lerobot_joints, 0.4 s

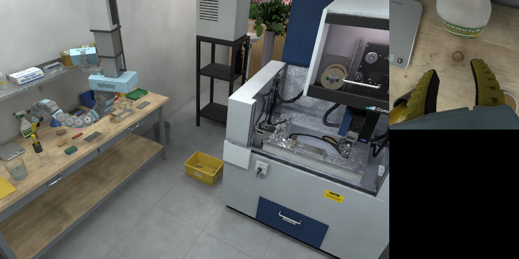R joints 16 15 -32 21 -50 -38 -17, 764 128 121, 37 8 -92, 20 -98 -1, 61. Torso joints 268. Base. Camera -1014 1738 1429, 19 -81 -56, -97 -22 0
{"j1.pos": 16.1, "j2.pos": 15.3, "j3.pos": -31.9, "j4.pos": 21.4, "j5.pos": -50.4, "j6.pos": -37.5, "j7.pos": -16.9, "grip.pos": 66, "t1.pos": 268.0, "forward.pos": 0.0, "left.pos": 0.0, "turn_left.pos": 0.0}

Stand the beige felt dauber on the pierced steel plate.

{"j1.pos": 16.2, "j2.pos": 15.2, "j3.pos": -31.6, "j4.pos": 21.6, "j5.pos": -50.4, "j6.pos": -37.5, "j7.pos": -18.0, "grip.pos": 65, "t1.pos": 268.0, "forward.pos": -0.2, "left.pos": 0.2, "turn_left.pos": 0.0}
